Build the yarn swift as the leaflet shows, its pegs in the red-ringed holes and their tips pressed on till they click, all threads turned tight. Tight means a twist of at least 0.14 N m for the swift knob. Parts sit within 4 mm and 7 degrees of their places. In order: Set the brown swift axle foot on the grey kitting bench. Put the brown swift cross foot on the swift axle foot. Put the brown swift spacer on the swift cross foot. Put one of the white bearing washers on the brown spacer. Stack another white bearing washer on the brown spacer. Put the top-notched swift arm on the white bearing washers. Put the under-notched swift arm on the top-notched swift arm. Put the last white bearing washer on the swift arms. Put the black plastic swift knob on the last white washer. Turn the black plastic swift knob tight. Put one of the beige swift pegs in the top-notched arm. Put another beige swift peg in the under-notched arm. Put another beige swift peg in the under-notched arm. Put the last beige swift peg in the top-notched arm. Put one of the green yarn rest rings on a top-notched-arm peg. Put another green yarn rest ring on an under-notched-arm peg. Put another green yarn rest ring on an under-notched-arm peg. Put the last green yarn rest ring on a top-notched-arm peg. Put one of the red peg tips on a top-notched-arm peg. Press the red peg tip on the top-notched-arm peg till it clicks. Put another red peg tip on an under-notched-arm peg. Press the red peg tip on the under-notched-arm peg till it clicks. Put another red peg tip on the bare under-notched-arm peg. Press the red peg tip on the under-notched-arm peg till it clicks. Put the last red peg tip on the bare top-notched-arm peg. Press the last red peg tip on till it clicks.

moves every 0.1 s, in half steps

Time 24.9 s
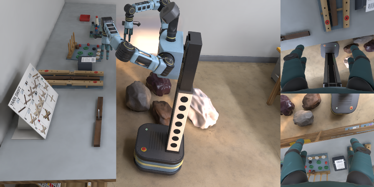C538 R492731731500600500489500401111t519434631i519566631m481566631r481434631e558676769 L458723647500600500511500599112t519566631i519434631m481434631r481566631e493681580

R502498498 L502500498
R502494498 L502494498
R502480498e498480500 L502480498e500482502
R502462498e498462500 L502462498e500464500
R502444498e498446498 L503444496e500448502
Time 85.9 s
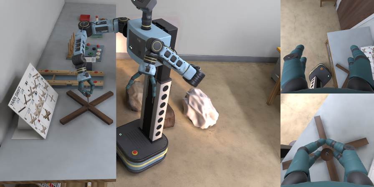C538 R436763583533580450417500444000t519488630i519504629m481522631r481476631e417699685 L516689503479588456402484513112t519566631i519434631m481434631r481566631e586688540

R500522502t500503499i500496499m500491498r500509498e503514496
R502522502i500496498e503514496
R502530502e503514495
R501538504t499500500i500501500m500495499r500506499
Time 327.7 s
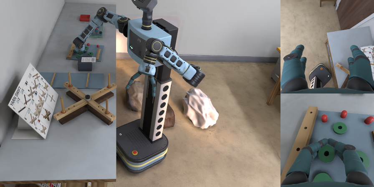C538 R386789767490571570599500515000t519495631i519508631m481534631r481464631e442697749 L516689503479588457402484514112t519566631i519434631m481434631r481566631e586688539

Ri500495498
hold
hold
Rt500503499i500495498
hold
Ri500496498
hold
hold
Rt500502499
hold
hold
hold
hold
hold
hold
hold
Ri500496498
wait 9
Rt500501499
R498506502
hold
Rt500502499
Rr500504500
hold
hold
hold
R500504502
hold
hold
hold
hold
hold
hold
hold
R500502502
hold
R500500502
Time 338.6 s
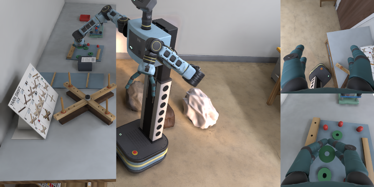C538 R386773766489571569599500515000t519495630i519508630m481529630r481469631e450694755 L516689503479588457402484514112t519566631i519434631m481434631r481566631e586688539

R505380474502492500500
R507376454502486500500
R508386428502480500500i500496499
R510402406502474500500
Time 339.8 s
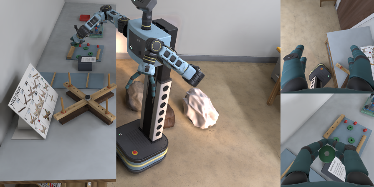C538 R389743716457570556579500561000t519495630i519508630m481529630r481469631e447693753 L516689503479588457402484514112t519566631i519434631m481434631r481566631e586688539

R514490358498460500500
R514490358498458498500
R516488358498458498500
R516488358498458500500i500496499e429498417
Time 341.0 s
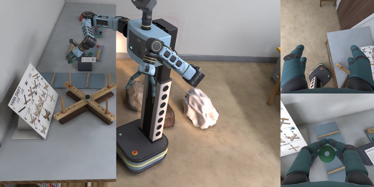C538 R394737642431571513518499598000t519495630i519508631m481529630r481469631e418692711 L516689503479588457402484514112t519566631i519434631m481434631r481566631e586688539

R512488360498458500500
R511488362498458500500i500497498
R511488362498456500500
R511486362498456500500
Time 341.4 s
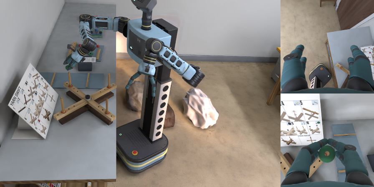C538 R396736618430571497494499600000t519495630i519508630m481529630r481469631e416692696 L516689503479588457402484514112t519566631i519434631m481434631r481566631e586688539

R511486362498456502500i500497499
R511486362498458502500
R511488362498458502500
R509488361498458500500
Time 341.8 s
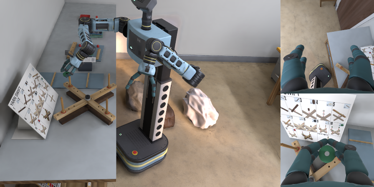C538 R398734594433571481471498596000t519495630i519508630m481529630r481469631e418691681 L516689503479588457402484514112t519566631i519434631m481434631r481566631e586688539

R509486363498456500500
R509486363496456499500
R509486363496456499500
R509488363496458501500i500496499
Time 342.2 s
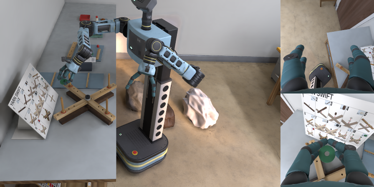C538 R399732570440572465449499586000t519495630i519508630m481529630r481469631e422691668 L516689503479588457402484514112t519566631i519434631m481434631r481566631e586688539

R508490367498458502500
R508498375498462502500
R506516407498470502500
R503532444496480501500
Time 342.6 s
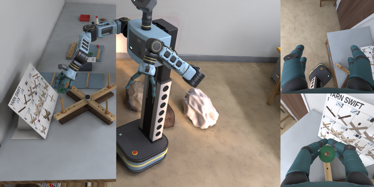C538 R401733550448572454433499574000t519495630i519508631m481529630r481469631e430692654 L516689503479588457402484514112t519566631i519434631m481434631r481566631e586688539

R501530476
R499520494i500497498
hold
hold
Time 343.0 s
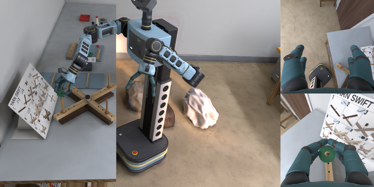C538 R401736548449571452431500572000t519495630i519508630m481529630r481469631e432694652 L516689503479588457402484514112t519566631i519434631m481434631r481566631e586688539

R500498502500500500500
Ri500497499
R499498504
hold
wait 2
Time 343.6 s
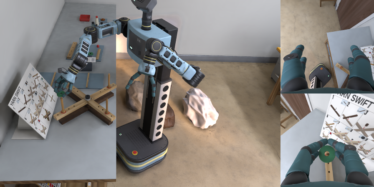C538 R401736548449571452431500572000t519495630i519508630m481529630r481469631e432694652 L516689503479588457402484514112t519566631i519434631m481434631r481566631e586688539

R501498506i500496499
R500498508
hold
hold
hold
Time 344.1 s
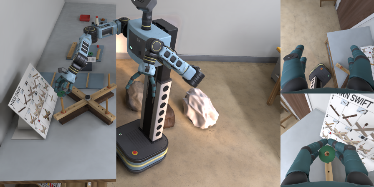C538 R400736549449571452431500572000t519495630i519508631m481529630r481469631e431694652 L516689503479588457402484514112t519566631i519434631m481434631r481566631e586688539

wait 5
R499510504
R499520504
R499526504i500497498
R499524504
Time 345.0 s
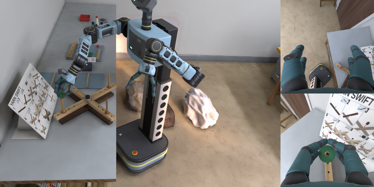C538 R400739549449571452431500572000t519495630i519508631m481529630r481469631e432695652 L516689503479588457402484514112t519566631i519434631m481434631r481566631e586688539

R499524504
R501522504i500497499
R501522504
R501522504
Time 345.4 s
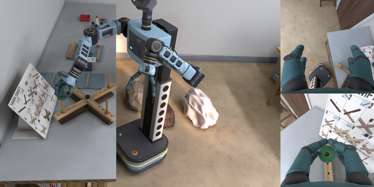C538 R400742549449571452431500572000t519495630i519508630m481529630r481469631e432697652 L516689503479588457402484514112t519566631i519434631m481434631r481566631e586688539

R502522502
R502524502
R502532502
R501544504i500496499
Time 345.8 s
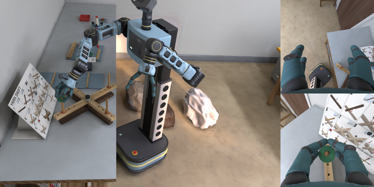C538 R400747549449571452431500572000t519495630i519508630m481529630r481469631e432699652 L516689503479588457402484514112t519566631i519434631m481434631r481566631e586688539

R501554504
R501560504
R501564504
R501566504
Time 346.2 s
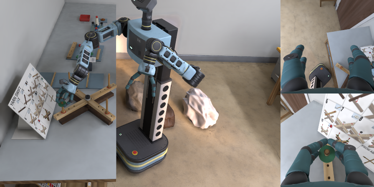C538 R400757549449571452431500572000t519495630i519508631m481529630r481469631e434704651 L516689503479588457402484514112t519566631i519434631m481434631r481566631e586688539

R501564504
R502556502
R501536504i500497498
R501518504
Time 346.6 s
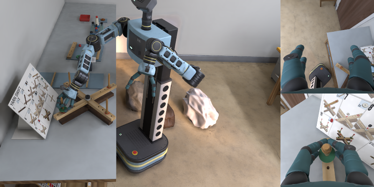C538 R400767549449571452431500572000t519495630i519508631m481529630r481469631e436708650 L516689503479588457402484514112t519566631i519434631m481434631r481566631e586688539

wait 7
R502498502
hold
Ri500496499
hold
hold
Rt500501500i500497499m500496500
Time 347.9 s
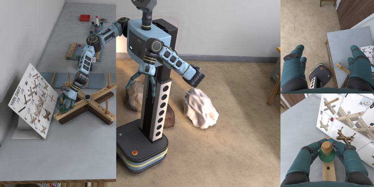C538 R400768549449571452431500572000t519495630i519508631m481529630r481469631e437709649 L516689503479588457402484514112t519566631i519434631m481434631r481566631e586688539

Rt500492501i500506500m500499500r500501499
Rt500478501i500520501m500504500r500497500
Rt500471500i500528500m500507500r500494500
Rt500476499i500524500m500508500
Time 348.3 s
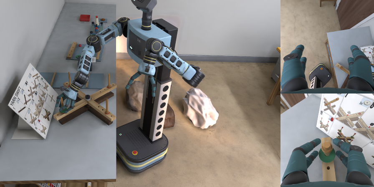C538 R400768549449571452431500572038t519472632i519526631m481533631r481466631e437709649 L516689503479588457402484514112t519566631i519434631m481434631r481566631e586688539

Rt500487499m500505500
Rt500495500
hold
hold
hold
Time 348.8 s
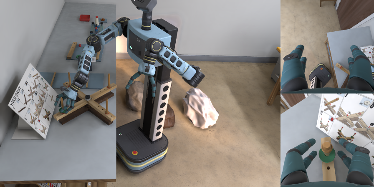C538 R400768549449571452431500572057t519463631i519536631m481536631r481464631e437709649 L516689503479588457402484514112t519566631i519434631m481434631r481566631e586688539

R501468504
R501436504
R499400504
R499380504
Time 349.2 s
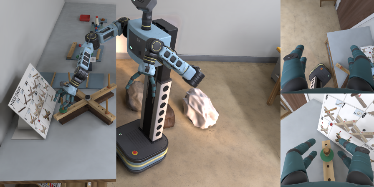C538 R400757549449571452431500572057t519463631i519536631m481536631r481464631e434705651 L516689503479588457402484514112t519566631i519434631m481434631r481566631e586688539

R501366504
R502364511500504500500t500499500i500501500m500501500r500499500
R505386538500512500500
R507416569500524500500
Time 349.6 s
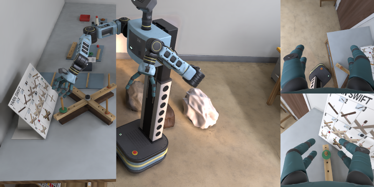C538 R401736552447571453434500575058t519463631i519537631m481537631r481463631e431695653 L516689503479588457402484514112t519566631i519434631m481434631r481566631e586688539

R509458600500536500500
R511490620500544500500
R511512631500548500500
R512520633500550500500
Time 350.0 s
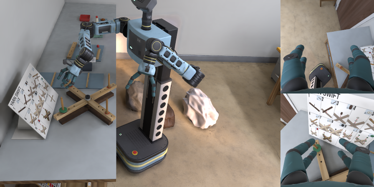C538 R402734571438571466453500588058t519462631i519537631m481537631r481463631e424691663 L516689503479588457402484514112t519566631i519434631m481434631r481566631e586688539

R512522635500550500500
R512524635502550498500
R510524635502550498500
R510524635502552498500
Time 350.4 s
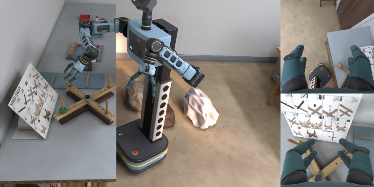C538 R404737593431571484479501598058t519462631i519537631m481537631r481463631e420692673 L516689503479588457402484514112t519566631i519434631m481434631r481566631e586688539

R510524635502552500500e485498546
R510524635502552500500e489474545 Le498498502
R508524634502550500500e491454543
R506524634502552498500e493446546
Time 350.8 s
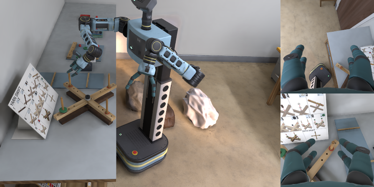C538 R406741615429571504506501600058t519462631i519537631m481537631r481463631e417689682 L516689503479588457402484514112t519566631i519434631m481434631r481566631e586688539

R502524635502552498500e497442544
R500524635502552498500e499450547
R497524636502552498500e503456547
R496522636502552498500e501474557
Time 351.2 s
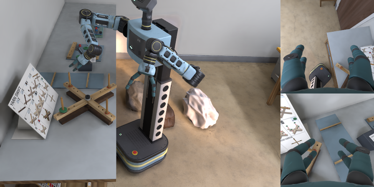C538 R406745637434571524534500594058t519462631i519537631m481537631r481463631e417681690 L516689503479588457402484514112t519566631i519434631m481434631r481566631e586688539

R494522635502552500500
R492522633500552500500
R490524635500550500500
R488524634500550498500
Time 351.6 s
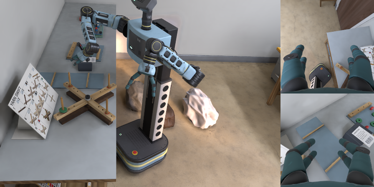C538 R404748659443571541559501581058t519462631i519537631m481537631r481463631e417681703 L516689503479588457402484514112t519566631i519434631m481434631r481566631e586688539

R484524633502550498500
R482524633502552500500
R480524633502552500500
R477524634502550500500
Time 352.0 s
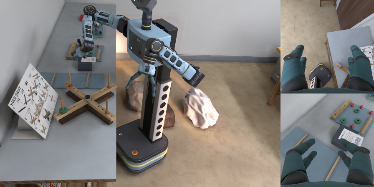C538 R401752680457571556579500561058t519462631i519537631m481537631r481463631e420685719 L516689503479588457402484514112t519566631i519434631m481434631r481566631e586688539

R476524634502550500500
R473524635502550500500
R471524635500550500500
R469524635500550500500
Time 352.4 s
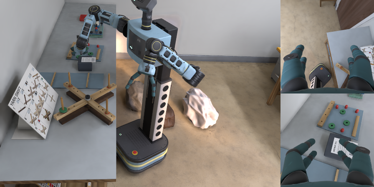C538 R397755702475571565593500536058t519462631i519537631m481537631r481463631e428689734 L516689503479588457402484514112t519566631i519434631m481434631r481566631e586688539

R469524635502550500500
R470524633502548500500
R471524635502548502500
R471524635502548502500
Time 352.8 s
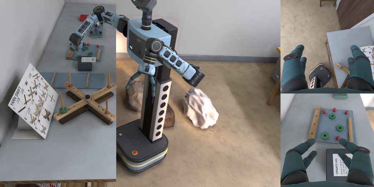C538 R392759724494571570600500509058t519462631i519537631m481537631r481463631e435693744 L516689503479588457402484514112t519566631i519434631m481434631r481566631e586688539

R471528635502550502500
R472536631502548500500
R473558615502542500500
R479580594502532500500
